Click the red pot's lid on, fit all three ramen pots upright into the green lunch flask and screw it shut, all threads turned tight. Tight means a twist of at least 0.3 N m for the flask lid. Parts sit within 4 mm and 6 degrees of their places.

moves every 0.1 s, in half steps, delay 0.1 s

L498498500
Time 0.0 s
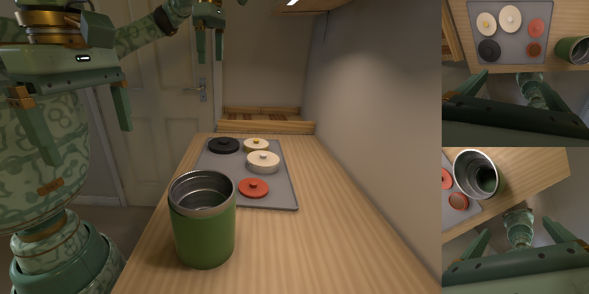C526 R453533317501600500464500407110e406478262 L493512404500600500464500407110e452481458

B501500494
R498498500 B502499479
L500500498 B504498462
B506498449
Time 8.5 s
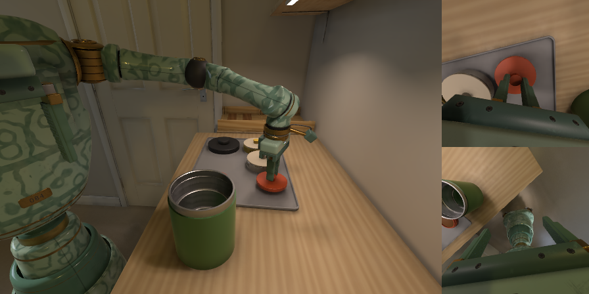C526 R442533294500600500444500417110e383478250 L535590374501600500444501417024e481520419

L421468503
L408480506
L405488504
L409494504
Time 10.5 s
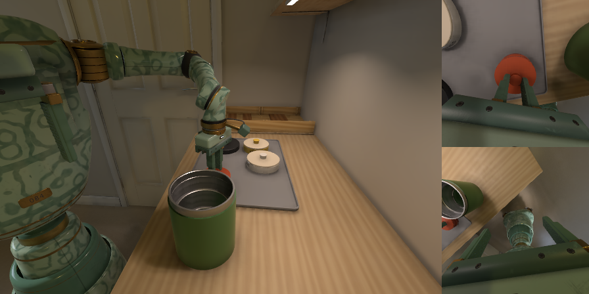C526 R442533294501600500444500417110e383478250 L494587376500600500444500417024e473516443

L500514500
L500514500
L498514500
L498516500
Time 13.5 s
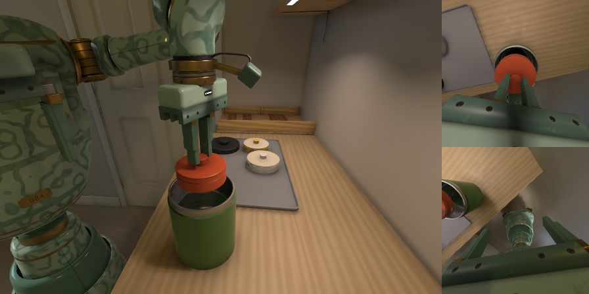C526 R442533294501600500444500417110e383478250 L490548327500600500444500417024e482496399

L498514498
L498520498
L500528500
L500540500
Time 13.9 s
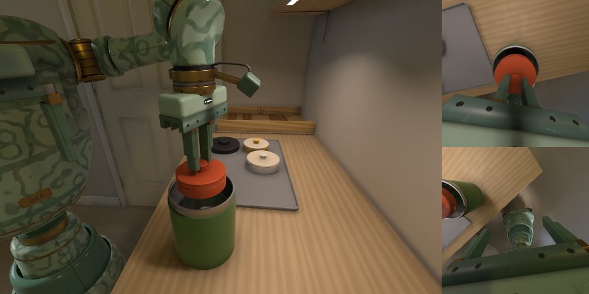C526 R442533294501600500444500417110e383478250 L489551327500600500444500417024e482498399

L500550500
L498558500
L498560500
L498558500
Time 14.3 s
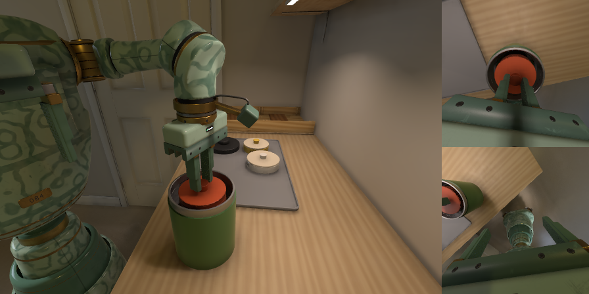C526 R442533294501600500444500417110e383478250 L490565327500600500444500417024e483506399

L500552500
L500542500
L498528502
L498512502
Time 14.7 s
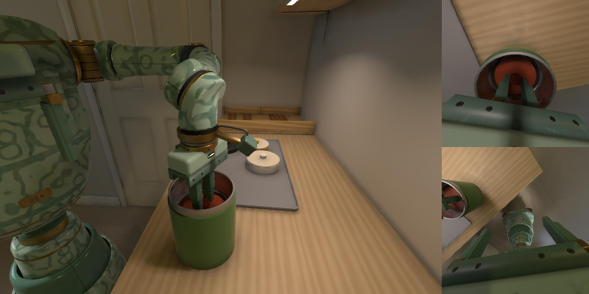C526 R442533294501600500444500417110e383478250 L490574327500600500444500417024e483511398

hold
hold
L498504500
L498512500
L498520500
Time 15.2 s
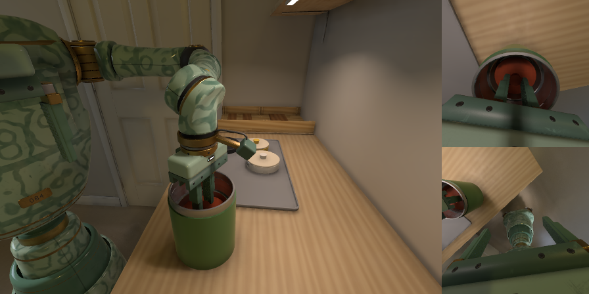C526 R442533294501600500444500417110e383478250 L489575327500600500444500417024e483512399

L498522500
L500522500
L500522500
L498518500
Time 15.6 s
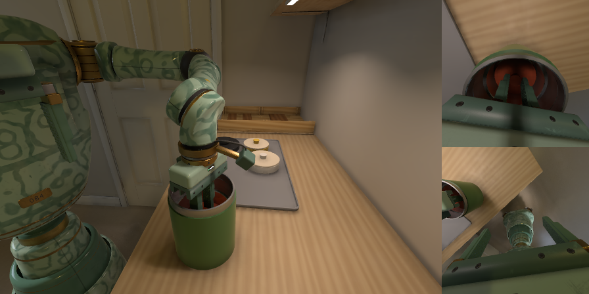C526 R442533294501600500444500417110e383478250 L489580327500600500444500417024e483515398

L498514500
hold
hold
hold
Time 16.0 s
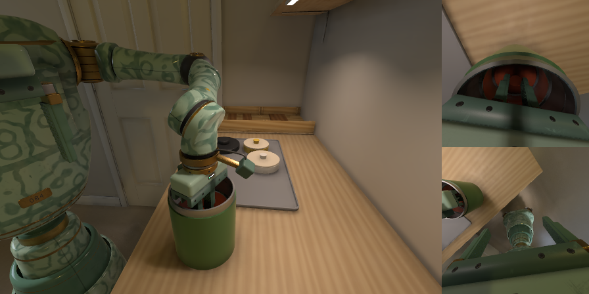C526 R442533294500600500444500417110e383478250 L489584327500600500444500417024e483517398

L498500500500500500526
hold
hold
L500498500
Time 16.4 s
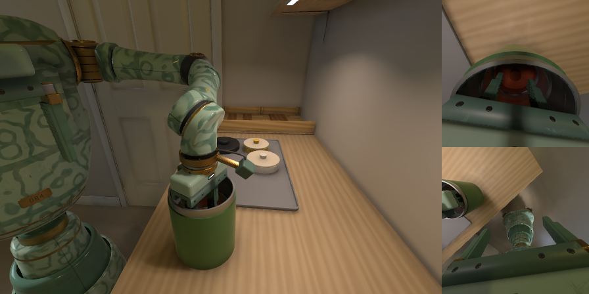C526 R442533294501600500444500417110e383478250 L489584327500600500444500417050e483517398

L500490500
L498474500
L498454502
L500432502
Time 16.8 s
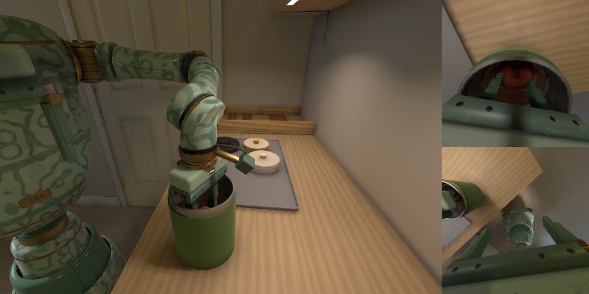C526 R442533294500600500444500417110e383478250 L489580327500600500444500417050e483515398

L500414502
L501402504
L506404521
L519418550
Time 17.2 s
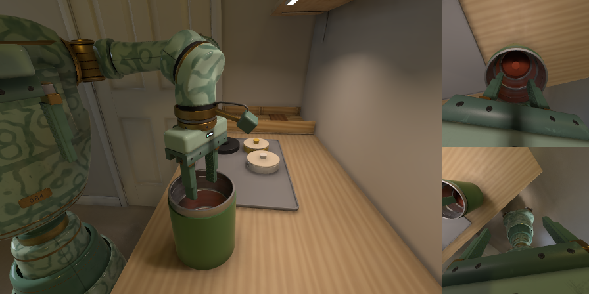C526 R442533294500600500444500417110e383478250 L490561328500600500444500417050e483505399

L531440574
L536464589
L539486597
L541498598
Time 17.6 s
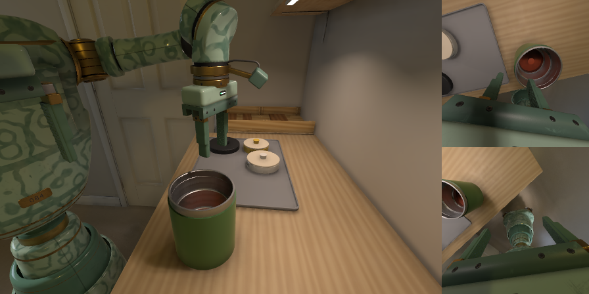C526 R442533294501600500444500417110e383478250 L496550344500600500444500417050e482499413

L541508598
L541514598
L539518599
L539522597
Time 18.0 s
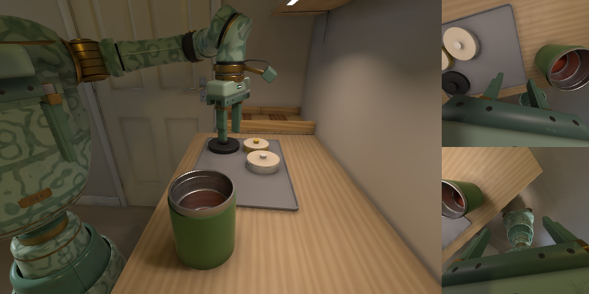C526 R442533294501600500444500417110e383478250 L505552365500600500444500417050e478502430

L539526595
L540528592
L540530592
L538532593
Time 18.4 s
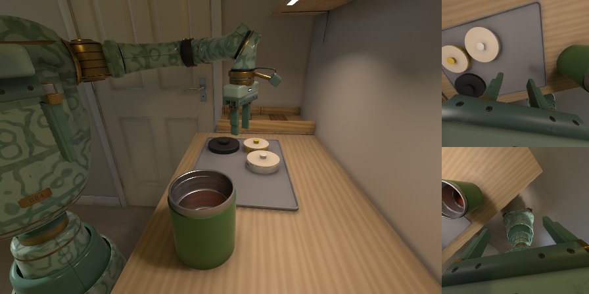C526 R442533294501600500444500417110e383478250 L514558386500600500444500417050e473506444

L536534591
L538536591500500498500
L538540589
L538542589
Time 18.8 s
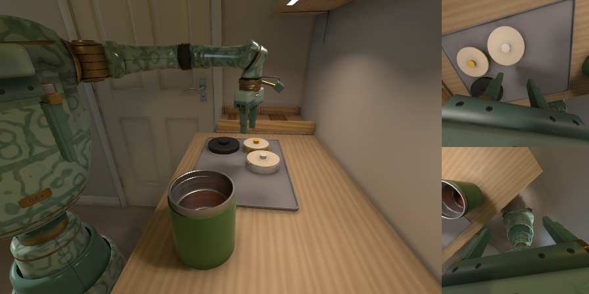C526 R442533294501600500444500417110e383478250 L522566406500600500444499417050e467510452

L538544589
L537546587
L534546579
L530544570
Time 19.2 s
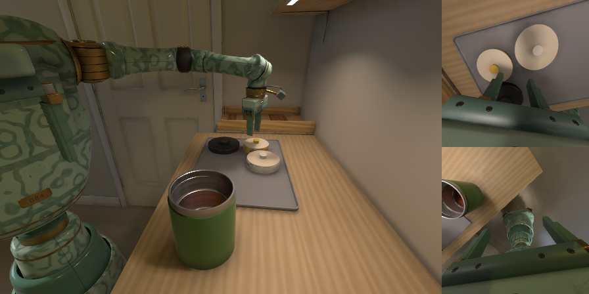C526 R442533294501600500444500417110e383478250 L530576426499600500444499417050e465512455

L523536553
L516524536
L510514521
hold
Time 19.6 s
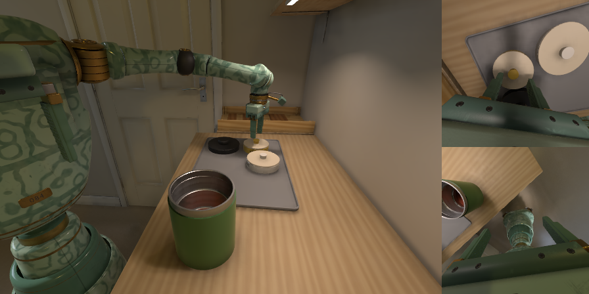C526 R442533294501600500444500417110e383478250 L534583436499600500444500417050e465514454

hold
hold
hold
L498514500
L498528500
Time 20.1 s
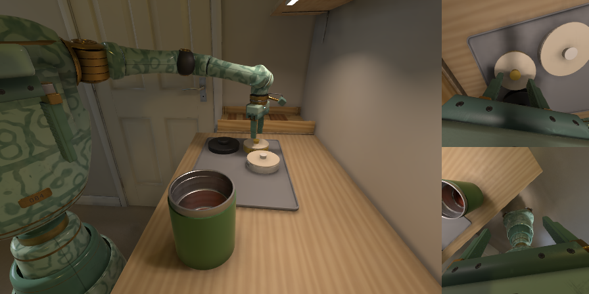C526 R442533294501600500444500417110e383478250 L534584437500600500444500417050e466514454

L500532500
L500528500
L498516500
hold
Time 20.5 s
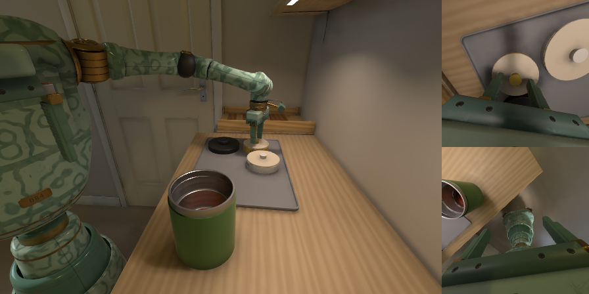C526 R442533294500600500444500417110e383478250 L534590437500600500444500417050e466516453

L498500500
hold
hold
hold
L500498500500500500460
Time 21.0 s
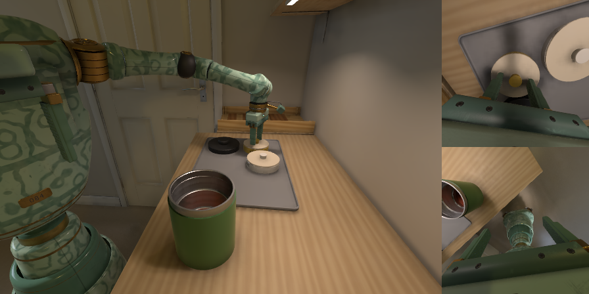C526 R442533294501600500444500417110e383478250 L534591437500600500444500417050e466517453

L500498500500500500460
L500498500500500500468
hold
L498490500
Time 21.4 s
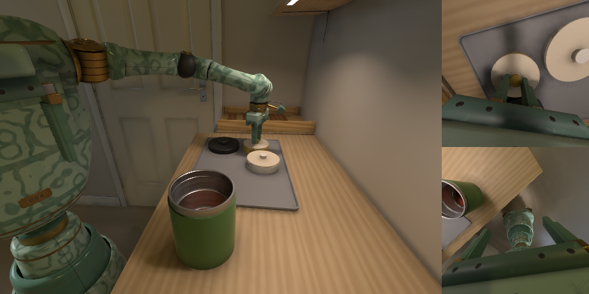C526 R442533294501600500444500417110e383478250 L534591437500600500444500417025e466517453

L498472500
L498448500
L497424496
L495406493
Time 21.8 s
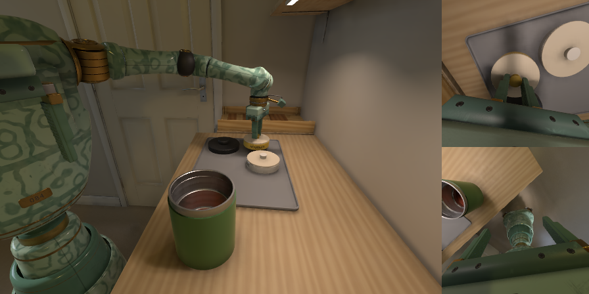C526 R442533294500600500444500417110e383478250 L534583437500600500444500417025e466515454

L494394487
L487394474
L480400457
L473414438e504476497
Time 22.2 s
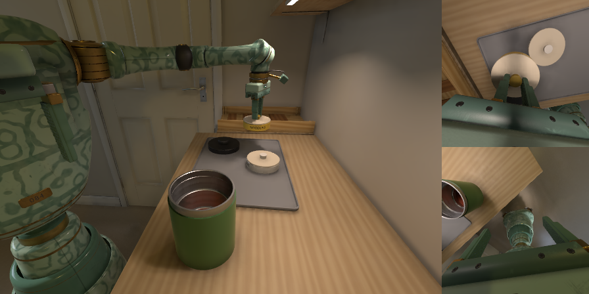C526 R442533294500600500444500417110e383478250 L532561432500600500444500417025e464510456

L464434421
L460454408
L456472400
L456482396
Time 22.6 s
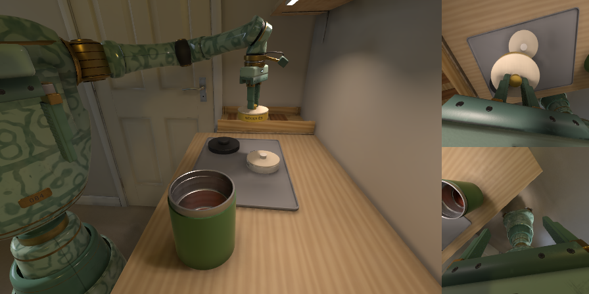C526 R442533294500600500444500417110e383478250 L525549415501600500444501417025e465507455

L456490396
L453496394
L453498394
L454498396
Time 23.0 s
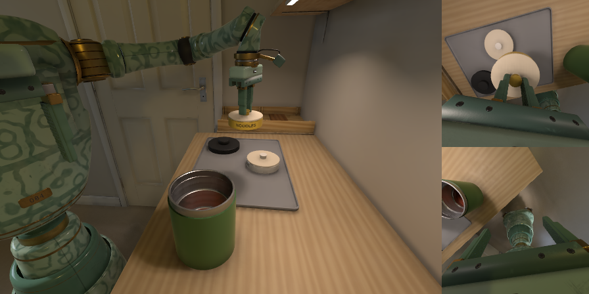C526 R442533294500600500444500417110e383478250 L516547392500600500444501417025e470505448

L454500396
L456502396
L456502396
L454500398
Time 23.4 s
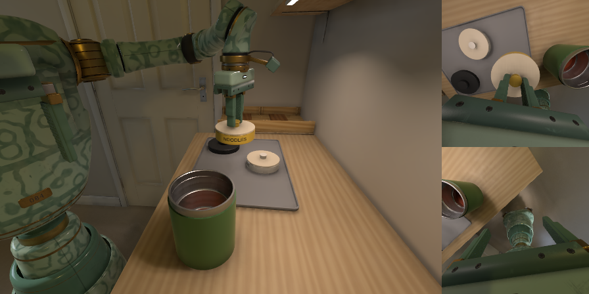C526 R442533294500600500444500417110e383478250 L507548370500600500444500417025e476503436

L454500398
L456500398
L456500398
L459500402500500500500
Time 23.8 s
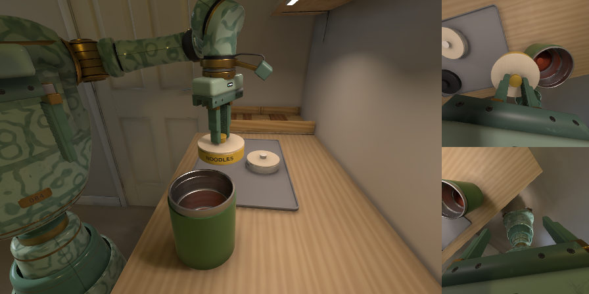C526 R442533294500600500444500417110e383478250 L498548347500600500444500417025e481501420

L462500411
L470498430
L477498451
L487498472
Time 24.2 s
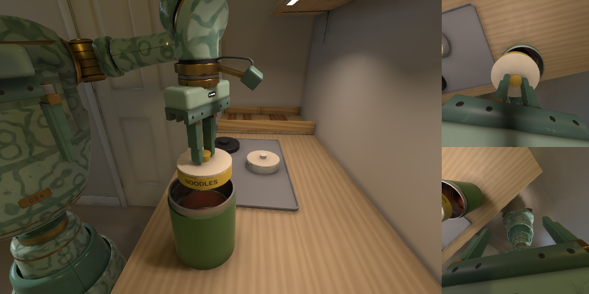C526 R442533294500600500444500417110e383478250 L490549330500600501444501417025e482499402

L494498489
hold
hold
L498504502
L498512502
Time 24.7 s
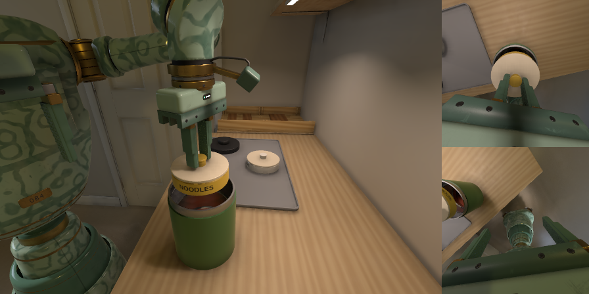C526 R442533294500600500444500417110e383478250 L489549327500600500444500417025e482498399

L498522502
L498532502
L500542502
L500548500
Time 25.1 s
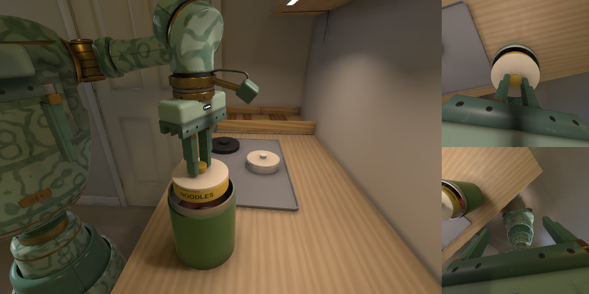C526 R442533294501600500444500417110e383478250 L489555327500600500444500417025e483503399

L498546500
L498540500
L498532500
L498526500
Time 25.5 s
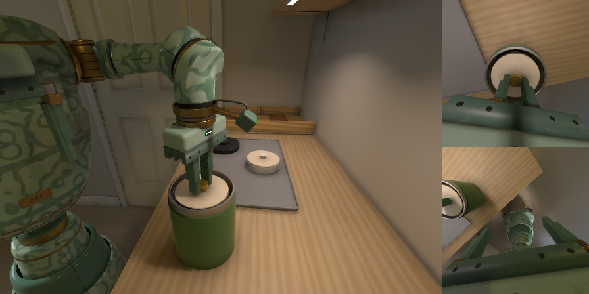C526 R442533294500600500444500417110e383478250 L489564327500600500444500417025e483507399

L500530500
L500536500
L498536500
L498532502
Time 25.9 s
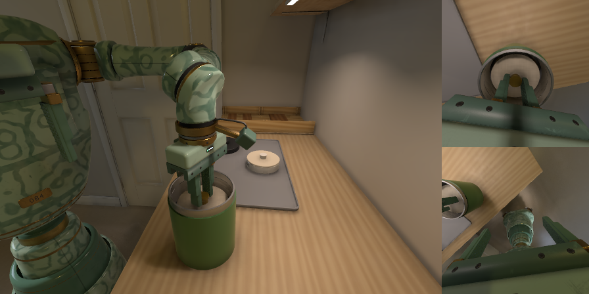C526 R442533294501600500444500417110e383478250 L489572327500600500444500417025e483512399

L498526500
L500518500
L500508500
hold
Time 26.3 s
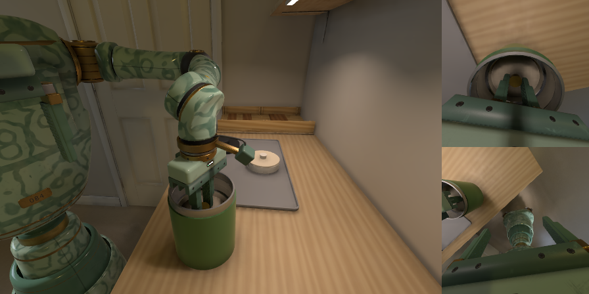C526 R442533294501600500444500417110e383478250 L489578327500600500444500417025e483515399

L498498502
hold
L498500500500500500525
hold
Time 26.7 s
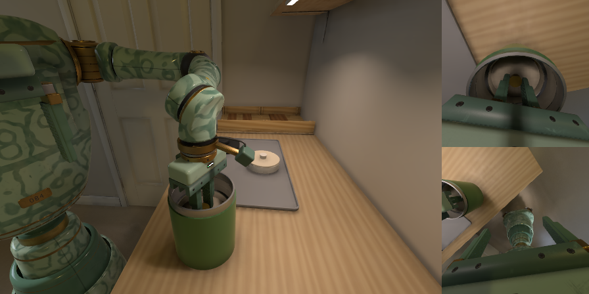C526 R442533294501600500444500417110e383478250 L489578327500600500444500417027e483515399

hold
hold
L500496500
L500482500
L498464500
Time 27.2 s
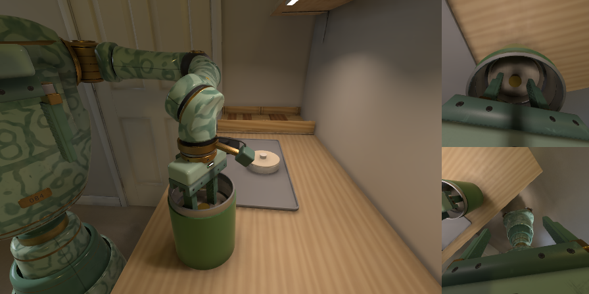C526 R442533294500600500444500417110e383478250 L489578327500600500444500417050e483515399

L498440502
L501422504
L506410513
L515410530
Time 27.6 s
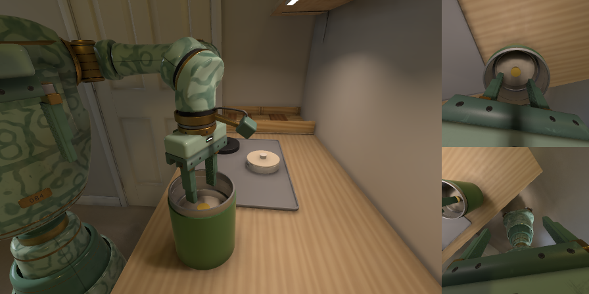C526 R442533294500600500444500417110e383478250 L490564328500600500444500417050e483508400

L532432555
L546462579
L554492590
L554510590
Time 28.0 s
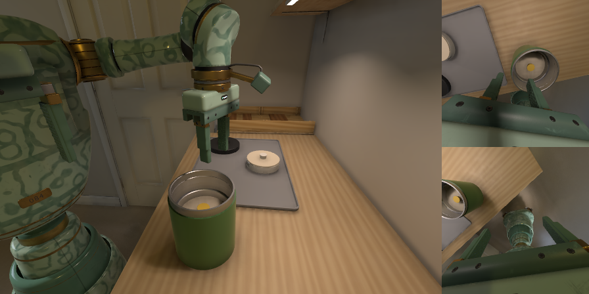C526 R442533294501600500444500417110e383478250 L497552341500600500444500417050e483501410

L554522590
L552528588
L554532588
L552536586
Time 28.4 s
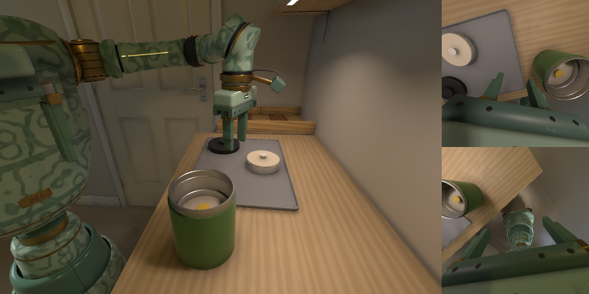C526 R442533294501600500444500417110e383478250 L509557361500600500444500417050e480505425

L551540584
L551544583
L551546583
L549546583
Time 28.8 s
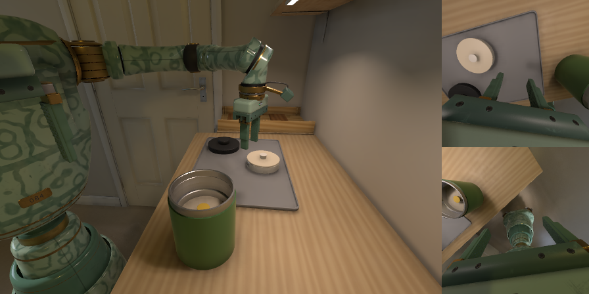C526 R442533294501600500444500417110e383478250 L520566379499600500444500417050e477510435

L549548581
L548548579500500498500
L543546572
L537540559
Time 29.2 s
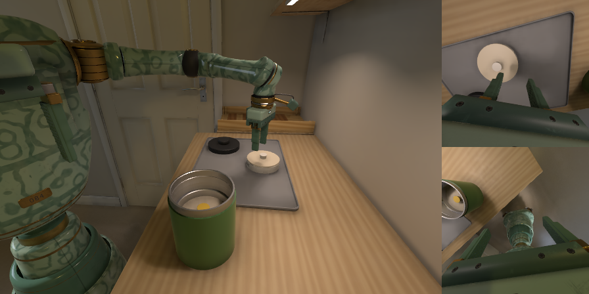C526 R442533294501600500444500417110e383478250 L530577397499600500444500417050e474514441

L528530542
L517520529
L509510515
hold
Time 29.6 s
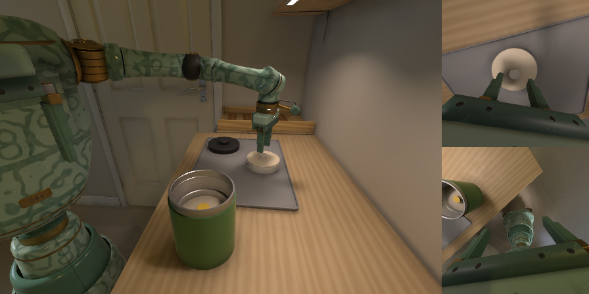C526 R442533294501600500444500417110e383478250 L536583406499600500444500417050e474517441

hold
hold
L498514498
L498530498
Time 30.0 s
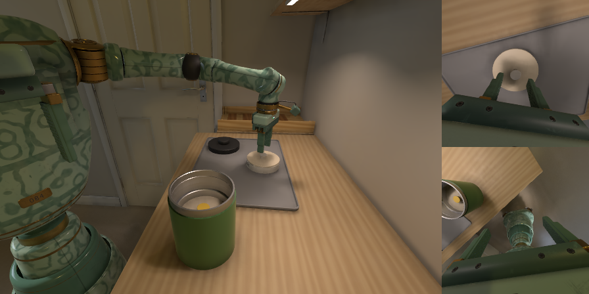C526 R442533294501600500444500417110e383478250 L536583406500600500444500417050e474517441

L498536498
L498532500
L500518500
hold
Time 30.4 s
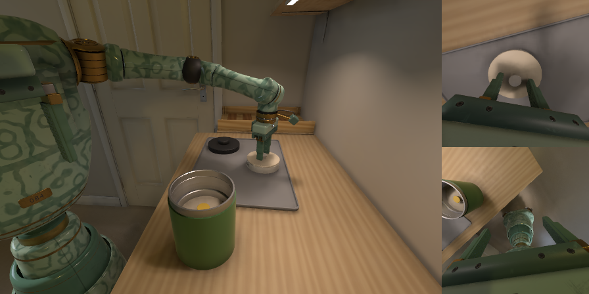C526 R442533294500600500444500417110e383478250 L535591406500600501444500417050e474520440

L498498500
hold
L498498500500500500460
L500498500500500500460
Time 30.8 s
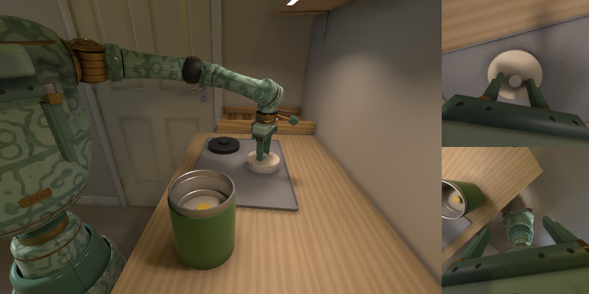C526 R442533294501600500444500417110e383478250 L535591406500600500444500417050e474520440

L500498500500500500462
hold
L500496500
L500482500
L497464496
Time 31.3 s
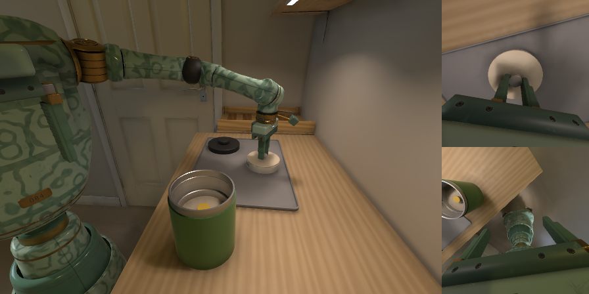C526 R442533294500600500444500417110e383478250 L536591406500600500444500417025e474520440

L487444484
L478430469
L469424451
L461424438
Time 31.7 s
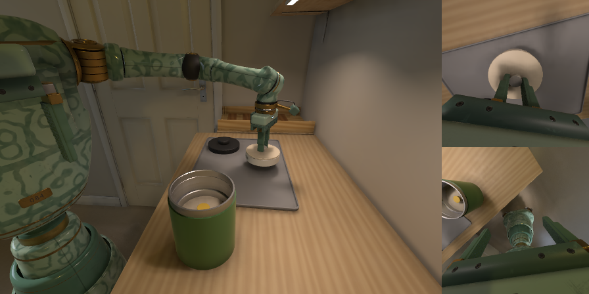C526 R442533294500600500444500417110e383478250 L533580402500600500444500417025e474517442

L455426431e505470491
L453432427e509470482
L452436423
L451442419
